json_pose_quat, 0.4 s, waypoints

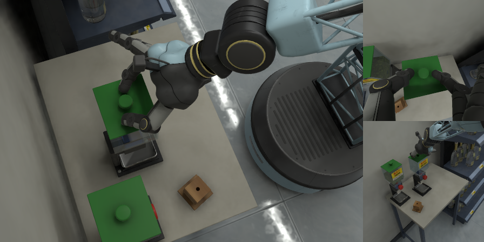R 861 -37 379, 63 -18 -75, -26 -97 1, 42, tips 0 -35 176, 30 125 157, 0 31 178, -30 124 157. Camera 926 232 1075, -19 -27 -94, -92 39 8
{"arm": {"position": [0.861, -0.037, 0.379], "rotation": [0.050, 0.929, -0.120, 0.346], "gripper": 0.042, "thumb": [0.000, -0.035, 0.176], "index": [0.030, 0.125, 0.157], "middle": [0.000, 0.031, 0.178], "ring": [-0.030, 0.124, 0.157]}}

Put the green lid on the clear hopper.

{"arm": {"position": [0.854, -0.036, 0.392], "rotation": [0.051, 0.929, -0.120, 0.346], "gripper": 0.041, "thumb": [0.000, -0.033, 0.176]}}
